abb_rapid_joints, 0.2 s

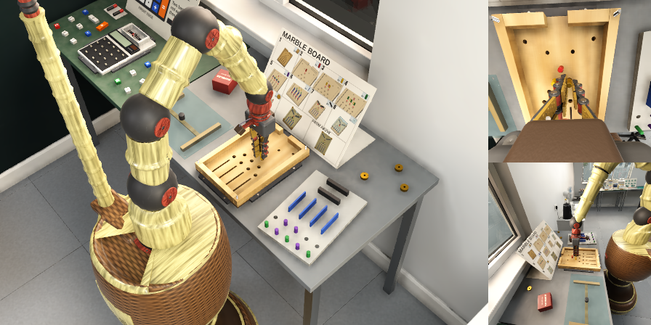R joints -7 8 39 107 0 26 11, 475 54 50, 0 0 -100, -7 -100 0, 9. Torso joints 159. Camera -386 -840 1499, 42 48 -77, 71 -70 -5
MoveAbsJ [-6.9,8.1,39.2,106.6,0.0,25.6,10.7], vmax, fine, tool0;
g_MoveTo 8.7;
Set_torso [159.4];

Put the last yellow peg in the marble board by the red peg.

MoveAbsJ [-6.9,8.7,39.5,106.4,0.1,25.0,10.7], vmax, fine, tool0;
g_MoveTo 0.0;
